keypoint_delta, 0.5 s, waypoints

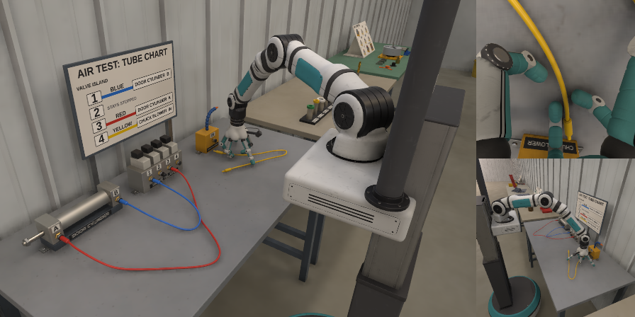R 14 770 1417, 0 100 -1, -95 0 -32, 40, tips 0 -28 132, 112 -37 129, 16 23 132, -17 23 133, -113 -37 129. Base. Camera 771, 1 49 87, 100 -3 0

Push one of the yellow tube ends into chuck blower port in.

R500502500490501497511501504t500507500i499500500m497496500r504495500l500500499 B500500500
